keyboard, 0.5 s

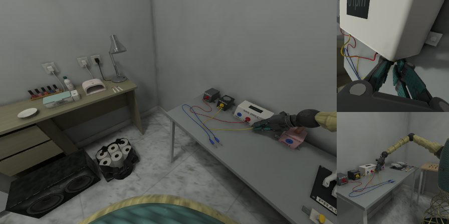R 557 556 512, -41 77 50, 47 64 -60, 12. Base. Camera 605, 0 65 76, 100 0 0

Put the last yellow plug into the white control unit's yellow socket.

> r1 s1 z14
